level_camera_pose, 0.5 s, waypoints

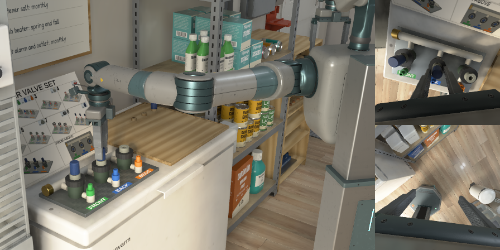R 600 529 2076, 0 100 0, 97 0 23, 128. L -246 729 1451, 0 100 0, 15 0 99, 38. Base. Camera 1691, 1 40 92, 100 -4 0
R650632769500600500597500523128 L438682613500600500515500599038 B500500500

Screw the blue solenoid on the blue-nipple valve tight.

L438682613500600500515500599018
